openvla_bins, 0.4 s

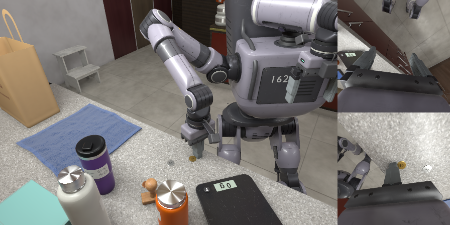R 93 131 722, 6 82 57, -84 35 -41, 0. L 386 -43 615, 5 82 57, 100 -4 -4, 94. Camera 537, -6 -82 -57

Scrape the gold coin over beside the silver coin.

97 140 113 128 128 128 0 128 128 128 128 128 128 255
